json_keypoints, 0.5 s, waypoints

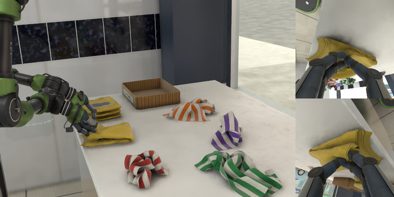R 320 -46 56, 52 24 -82, -73 63 -27, 0, tips 0 -5 145, 12 4 148, -12 -2 145. L 337 74 51, 38 -45 -81, 88 45 16, 0, tips 0 7 146, 12 -5 146, -12 -4 147. Base. Camera 135 -1486 644, 27 91 -30, 95 -30 -5
{"right": {"points": [258.3, -75.3, 154.6, 327.4, -52.2, 58.8, 312.8, -39.7, 53.3], "thumb": [0.0, -4.8, 144.9], "index": [11.5, 3.7, 148.1], "middle": [-11.5, -1.6, 145.2]}, "left": {"points": [292.0, 127.5, 148.4, 346.0, 78.3, 52.7, 328.5, 69.3, 49.5], "thumb": [0.0, 7.0, 146.0], "index": [11.5, -5.1, 146.2], "middle": [-11.5, -4.1, 147.1]}, "base": [0.0, 0.0, 0.000]}

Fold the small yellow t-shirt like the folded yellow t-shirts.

{"right": {"points": [241.9, -64.0, 135.6, 316.7, -49.9, 42.4, 301.9, -39.0, 34.3], "thumb": [0.0, 17.9, 131.2], "index": [11.5, -19.3, 135.5], "middle": [-11.5, -17.4, 135.8]}, "left": {"points": [273.0, 116.6, 135.3, 338.6, 78.7, 41.8, 321.6, 70.5, 35.3], "thumb": [0.0, -20.0, 129.9], "index": [11.5, 12.9, 137.1], "middle": [-11.5, 16.4, 135.7]}}
